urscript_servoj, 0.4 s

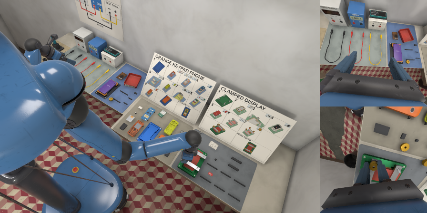R joints 48 15 90 0 -105 17, 379 -544 859, 0 0 -100, 90 43 0, 25. L joints 29 -5 138 22 -98 154, 452 329 1029, 64 -7 -77, -11 -99 0, 94. Torso joints 713. Base. Camera -91 -599 1879, 54 27 -80, 54 -84 8
servoj([0.8329, 0.2593, 1.5732, 0.0007, -1.8347, 0.2945]) # right
rq_move(188) # right
servoj([0.5133, -0.0912, 2.4040, 0.3903, -1.7033, 2.6946]) # left
rq_move(0) # left
set_torso([0.713])
set_base([0.000, 0.000, 0.0000])

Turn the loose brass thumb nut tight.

servoj([0.8335, 0.2587, 1.5729, 0.0020, -1.8326, 1.2330]) # right
rq_move(223) # right
set_base([0.000, 0.000, 0.0002])
